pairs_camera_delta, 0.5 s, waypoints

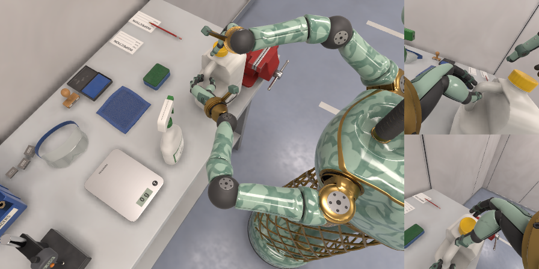R 50 -266 877, -43 18 88, 45 -81 38, 64, tips 12 1 105, 18 77 106, 3 77 106. L 12 -172 935, 22 -65 73, 97 20 -12, 17, tips 13 -24 105, 18 -54 106, 4 -54 105. Camera 969, -2 -44 -90

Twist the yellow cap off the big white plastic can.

R: position x=+3 y=-2 z=+0 rotation rx=+0.1 ry=+0.0 rz=+0.1 grip=-1 thumb thumb_x=+0 thumb_y=+0 thumb_z=+0 index index_x=+0 index_y=+0 index_z=+0 middle middle_x=+0 middle_y=+0 middle_z=+0 | L: position x=+3 y=-2 z=+0 rotation rx=+0.0 ry=+0.1 rz=+0.2 grip=-1 thumb thumb_x=+0 thumb_y=+0 thumb_z=+0 index index_x=+0 index_y=+0 index_z=-1 middle middle_x=+0 middle_y=+1 middle_z=+0
